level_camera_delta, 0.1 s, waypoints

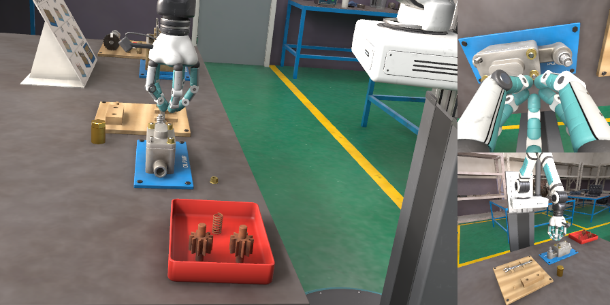R -95 314 1104, 0 100 0, 80 0 60, 14, tips 0 -16 146, 15 -5 146, 10 11 145, -8 12 145, -14 -4 145. Camera 441, 3 35 94, 100 -9 0

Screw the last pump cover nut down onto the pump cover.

R503492500500489500508t500497501i503500501m502504501r497503501l496499501
